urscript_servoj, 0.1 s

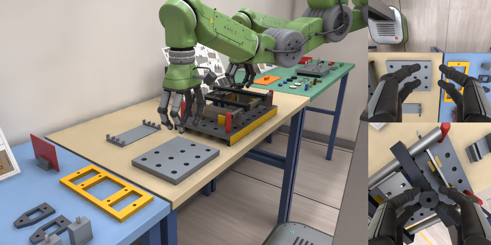R joints -35 -26 85 45 133 129 -71, 402 29 1002, 0 0 -100, -51 -86 0, 36, tips 19 -26 146, 18 26 147, -18 26 147, -18 -25 146. L joints 66 -11 70 55 63 -151 -94, 253 587 1047, 0 0 -100, 1 100 0, 36, tips 18 26 146, 18 -26 146, -18 -26 146, -18 26 146. Torso joints 844. Base. Camera -172 1105 1322, 58 -72 -38, -78 -63 -1
servoj([-0.6126, -0.4613, 1.4755, 0.7829, 2.3287, 2.2572, -1.2410]) # right
rq_move(182) # right
set_thumb([0.019, -0.026, 0.146]) # right
set_index([0.018, 0.026, 0.147]) # right
set_middle([-0.018, 0.026, 0.147]) # right
set_ring([-0.018, -0.025, 0.146]) # right
servoj([1.1542, -0.1881, 1.2136, 0.9660, 1.1018, -2.6434, -1.6390]) # left
rq_move(182) # left
set_thumb([0.018, 0.026, 0.146]) # left
set_index([0.018, -0.026, 0.146]) # left
set_middle([-0.018, -0.026, 0.146]) # left
set_ring([-0.018, 0.026, 0.146]) # left
set_torso([0.844])
set_base([0.000, 0.000, 0.0000])

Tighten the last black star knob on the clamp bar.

servoj([-0.6149, -0.4683, 1.5058, 0.7526, 2.3339, 2.2471, -1.6774]) # right
rq_move(183) # right
set_thumb([0.019, -0.026, 0.147]) # right
set_ring([-0.018, -0.026, 0.145]) # right
servoj([1.1542, -0.1892, 1.2218, 0.9609, 1.1061, -2.6485, -1.6346]) # left
set_thumb([0.018, 0.025, 0.146]) # left
set_middle([-0.018, -0.025, 0.146]) # left
set_ring([-0.018, 0.025, 0.146]) # left
set_torso([0.842])
set_base([0.000, 0.000, -0.0001])
